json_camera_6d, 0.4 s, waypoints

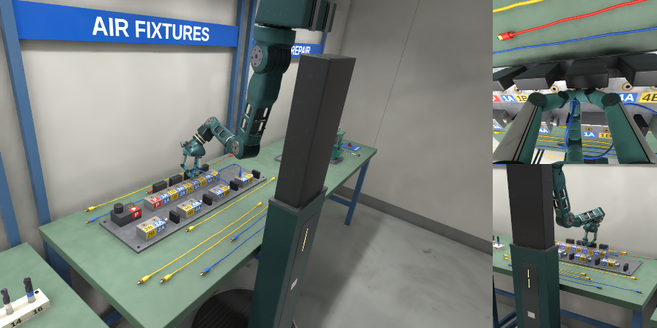R -249 47 1391, -15 96 24, 94 7 33, 5, tips 0 -9 150, 8 5 150, -13 7 152. Base. Camera 730, 12 -90 -41
{"arm": {"position": [-0.249, 0.047, 1.391], "rotation": [-0.296, -0.281, 0.913, 0.943, 0.069, 0.326], "gripper": 0.005, "thumb": [0.000, -0.009, 0.150], "index": [0.008, 0.005, 0.150], "middle": [-0.013, 0.007, 0.152]}, "base": [0.000, 0.000, 0.000]}

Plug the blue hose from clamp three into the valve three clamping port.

{"arm": {"position": [-0.250, 0.042, 1.388], "rotation": [-0.308, -0.260, 0.915, 0.940, 0.064, 0.335], "gripper": 0.033, "thumb": [0.000, 0.018, 0.130], "index": [-0.024, -0.014, 0.118], "middle": [0.025, -0.014, 0.118]}, "base": [0.000, 0.000, 0.000]}
